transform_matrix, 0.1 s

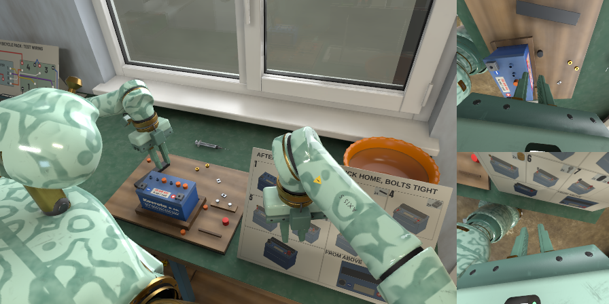R 401 -263 228, 0 -1 -100, 63 -77 1, 21. L 464 195 144, -2 -20 -98, 100 -10 0, 19. Base. Camera 56 -415 772, 57 49 -66, 60 -80 -8
right matrix: 0.773 0.634 0.002 0.401 0.634 -0.773 -0.005 -0.263 -0.002 0.006 -1.000 0.228; gripper: 0.021
left matrix: 0.097 0.995 -0.020 0.464 0.975 -0.099 -0.197 0.195 -0.198 -0.001 -0.980 0.144; gripper: 0.019
base: 0.000 0.000 0.000

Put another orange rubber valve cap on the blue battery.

right matrix: 0.773 0.634 0.002 0.402 0.634 -0.773 -0.006 -0.263 -0.002 0.006 -1.000 0.228
left matrix: 0.100 0.995 -0.013 0.484 0.986 -0.100 -0.130 0.251 -0.131 0.000 -0.991 0.128
